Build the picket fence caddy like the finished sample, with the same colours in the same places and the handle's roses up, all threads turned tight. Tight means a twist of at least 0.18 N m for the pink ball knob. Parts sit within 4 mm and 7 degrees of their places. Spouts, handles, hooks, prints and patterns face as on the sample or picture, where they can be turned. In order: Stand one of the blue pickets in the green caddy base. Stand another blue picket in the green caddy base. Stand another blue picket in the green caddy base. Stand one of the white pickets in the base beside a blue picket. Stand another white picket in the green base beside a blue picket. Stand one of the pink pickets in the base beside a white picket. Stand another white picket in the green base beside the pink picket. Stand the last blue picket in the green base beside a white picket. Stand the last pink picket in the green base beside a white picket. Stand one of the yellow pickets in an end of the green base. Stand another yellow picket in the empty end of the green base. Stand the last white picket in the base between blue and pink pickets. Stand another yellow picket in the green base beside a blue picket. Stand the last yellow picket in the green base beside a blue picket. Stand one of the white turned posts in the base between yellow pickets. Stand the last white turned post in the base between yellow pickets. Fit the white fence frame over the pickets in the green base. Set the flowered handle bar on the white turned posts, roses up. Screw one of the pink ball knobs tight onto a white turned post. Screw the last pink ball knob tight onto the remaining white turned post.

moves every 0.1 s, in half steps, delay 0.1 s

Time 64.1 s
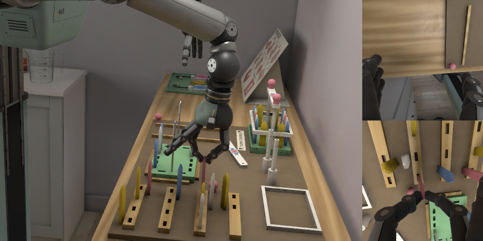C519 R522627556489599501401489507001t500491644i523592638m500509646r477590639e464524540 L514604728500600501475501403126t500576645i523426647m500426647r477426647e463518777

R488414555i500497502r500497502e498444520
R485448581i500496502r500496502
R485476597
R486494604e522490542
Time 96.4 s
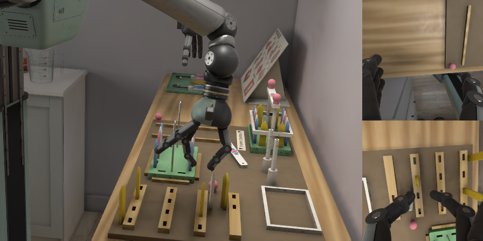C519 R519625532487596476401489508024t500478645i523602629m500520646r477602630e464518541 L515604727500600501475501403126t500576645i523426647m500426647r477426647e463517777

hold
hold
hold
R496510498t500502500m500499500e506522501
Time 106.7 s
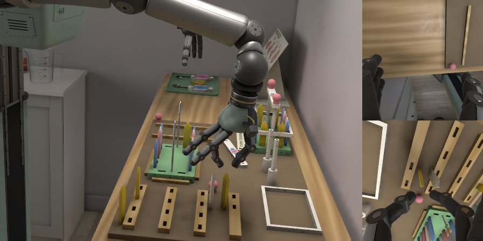C519 R535628544487599505406490468022t500480645i523600632m500519647r477602629e473532555 L514604727500600501475501403126t500576645i523426647m500426647r477426647e463518777

R494498499
hold
hold
hold
R494500499
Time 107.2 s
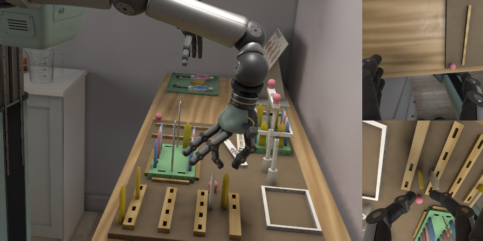C519 R535628543487599505406490468022t500480645i523602629m500519647r477602629e473533555 L514604728500600501475501403126t500576645i523426647m500426647r477426647e463518777

R491500500
hold
hold
hold
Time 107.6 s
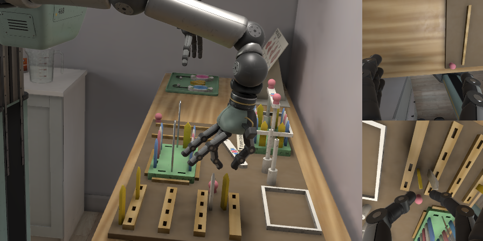C519 R535628543487599505406490468022t500480645i523602629m500519647r477602629e472533554 L514604728500600501475501403126t500576645i523426647m500426647r477426647e463518777

R496510498500498500500t500501500m500498500
R498520495500496500500t500504500m500495500
R496526495503496499500
R496524495t500504500m500495500
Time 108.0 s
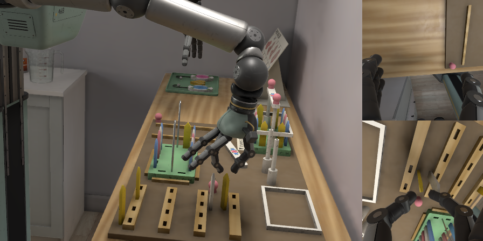C519 R535631543487599505406489467018t500481645i523602629m500516647r477602629e473535556 L514604728500600501475501403126t500576645i523426647m500426647r477426647e463518777

R495518497t500504500m500495500
R496510500t500504500m500495500
R496504500t500504500m500495500
Rt500504500m500495500
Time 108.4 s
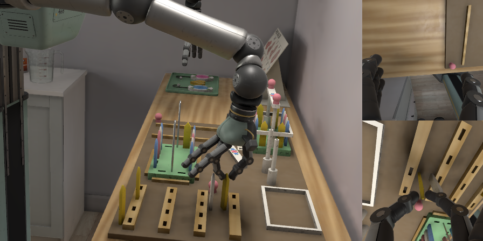C519 R535634542487599506406490466008t500486645i523602629m500511647r477602629e473538556 L514604728500600501475501403126t500576645i523426647m500426647r477426647e463517777

Rt500504500m500495500
Rt500499500m500499499
Rt500504498i500499501m500491496r500498502
R496496500t500510495i500495505m500483491r500495504
R496484500t500514493i500494505m500479488r500494505
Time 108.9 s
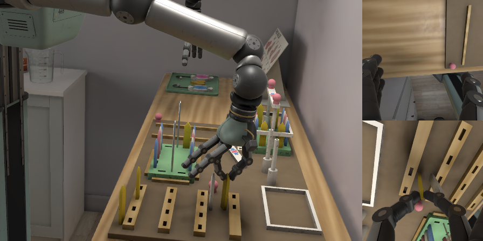C519 R535635542487599506406490466003t500487645i523602629m500508647r477602629e473538556 L514604728500600501475501403126t500576645i523426647m500426647r477426647e463518777

R494468499i500494505r500494505
R493456501t500514494i500494505m500480490r500494505
R491456504500498500500i500494505m500481490r500493505
R485472510500490500500i500493505r500493504
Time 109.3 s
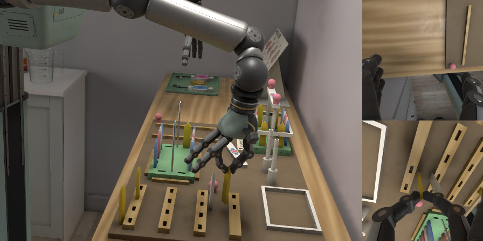C519 R535629543488599505406490466000t500488644i523596635m500506646r477595635e473534555 L514604728500600501475501403126t500576645i523426647m500426647r477426647e463518777

R479490521500480500500t500513494r500493504
R471498532499470502500r500493504
R469498540500466500500i500497502r500493504
R468500542500464500500i500496502r500493504
